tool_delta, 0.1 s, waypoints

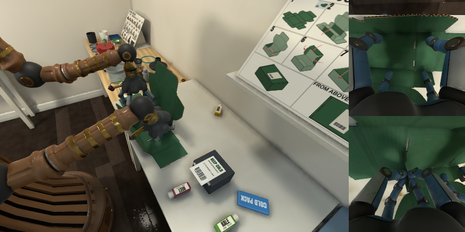R -38 599 529, 19 87 46, 11 -49 87, 7, tips 0 -13 177, 13 1 176, 1 13 176, -14 0 176. L -174 593 681, 8 99 -11, -96 11 25, 139, tips 0 78 179, 90 -4 179, 1 -81 179, -83 1 179. Base. Camera 651, 2 70 72, 100 -3 0

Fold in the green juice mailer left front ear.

R501499503502500501493t500502499i495497497m497495497r503502498 L448547440533524520491t500499500i486503500m499506500r508499500 B499500500
